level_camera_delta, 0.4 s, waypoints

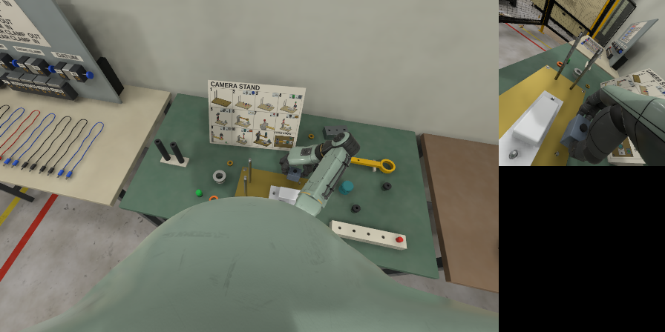R 188 845 443, -1 100 1, -95 -1 32, 47, tips 20 22 149, 31 88 150, 8 88 150, -13 52 68. Base. Camera 942, 0 87 49, 100 0 0

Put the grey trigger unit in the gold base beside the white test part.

R547510478499488499485t501515498i499491499m500492498r500500500 B500500500
